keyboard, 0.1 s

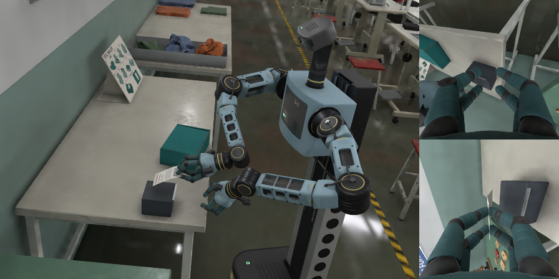R -32 857 1299, -93 38 3, 38 93 -1, 0, tips 19 -6 130, 19 5 130, -19 5 130, -19 -6 131. L 76 900 1185, -48 74 47, -17 44 -88, 21, tips 18 19 131, 19 -19 131, -19 -20 131, -19 19 131. Base. Camera 1807, 4 48 87, 100 -8 0

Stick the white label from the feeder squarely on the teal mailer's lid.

R> r1
